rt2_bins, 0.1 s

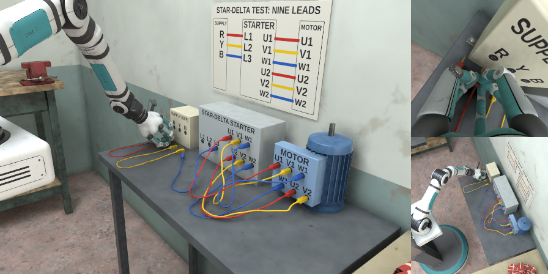R 760 274 20, 68 -14 -72, -41 -89 -22, 7, tips 0 -12 140, 7 -3 138, 5 8 138, -4 13 141, -11 -9 141. Base. Camera -56 -674 493, 69 63 -35, 68 -74 0

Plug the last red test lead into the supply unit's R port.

0 128 128 128 128 128 128 255 128 129 127 126 128 126 127 126 126 129 126 126 130 129 126 128 128 128
